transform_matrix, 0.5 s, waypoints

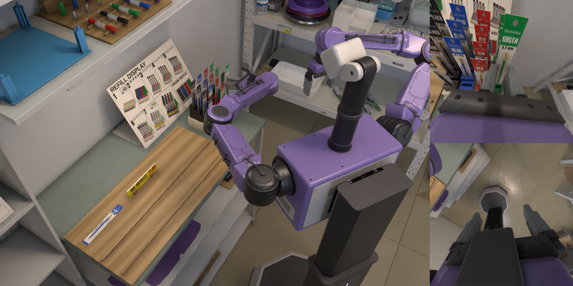R 383 -182 297, 0 0 -100, 0 -100 0, 94. L 684 33 177, 81 39 -43, 44 -90 0, 25. Base. Camera -520 662 1265, 62 -28 -73, -43 -90 -1
right matrix: 1.000 0.001 0.001 0.383 0.001 -1.000 0.002 -0.182 0.001 -0.002 -1.000 0.297; gripper: 0.094
left matrix: 0.388 0.436 0.812 0.684 0.191 -0.900 0.392 0.033 0.902 0.002 -0.432 0.177; gripper: 0.025
base: 0.000 0.000 0.000

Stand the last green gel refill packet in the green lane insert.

right matrix: 1.000 0.001 0.001 0.383 0.001 -1.000 0.002 -0.182 0.001 -0.002 -1.000 0.296
left matrix: 0.389 0.434 0.813 0.683 0.187 -0.901 0.391 0.034 0.902 0.000 -0.432 0.163; gripper: 0.022
